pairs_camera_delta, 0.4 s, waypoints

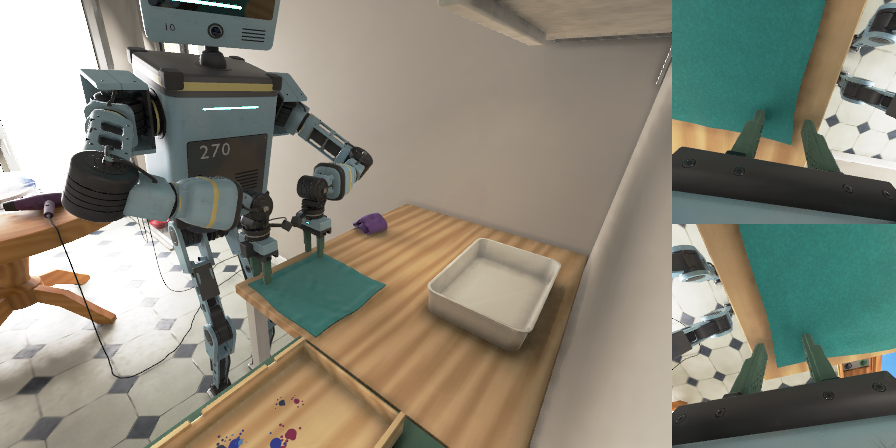R -205 142 850, -1 91 41, 72 29 -63, 44. L -70 86 985, 0 92 40, -72 -28 63, 45. Base. Camera 510, 2 -91 -41

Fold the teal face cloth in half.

R: position x=+0 y=+13 z=+6 rotation rx=-0.2 ry=+0.1 rz=-0.1 | L: position x=+0 y=+13 z=+5 rotation rx=-0.2 ry=+0.5 rz=+0.0 | base forward=+0 left=+0 turn_left=+0.0
